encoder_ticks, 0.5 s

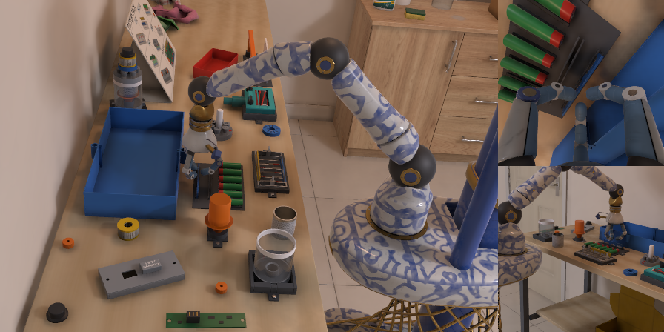R joints 19 41 4 82 -2 57 -15, 581 -150 40, 1 1 -100, 100 1 1, 18, tips 0 -17 133, 15 8 133, -15 8 133. Torso joints 445. Base. Camera 574 1213 994, -8 -83 -56, -100 3 9
2260,2514,2089,2979,2022,2694,1876,18,0,-17,133,15,8,133,-15,8,133,445,0,0,2048

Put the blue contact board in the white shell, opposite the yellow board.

2262,2530,2088,2983,2022,2675,1874,18,0,-18,133,16,9,133,-15,8,133,445,0,0,2048
